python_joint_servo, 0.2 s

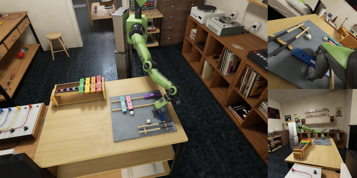R joints 43 48 32 -102 113, 368 -674 6, 2 0 -100, -90 -43 -1, 25, tips 16 19 107, 16 75 107, 6 43 74, -10 40 66. Torso joints 644. Base. Camera 409 -1475 981, -21 71 -68, 97 25 -3
arm.servo_j([0.747, 0.845, 0.562, -1.776, 1.966])
arm.gripper.move(0.025)
arm.move_thumb(0.016, 0.019, 0.107)
arm.move_index(0.016, 0.075, 0.107)
arm.move_middle(0.006, 0.043, 0.074)
arm.move_ring(-0.010, 0.040, 0.066)
torso.move(0.644)
base.move(0.000, 0.000, 0.000)

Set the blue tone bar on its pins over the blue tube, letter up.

arm.servo_j([0.747, 0.843, 0.559, -1.774, 1.967])
arm.move_index(0.016, 0.076, 0.108)
arm.move_ring(-0.010, 0.040, 0.067)
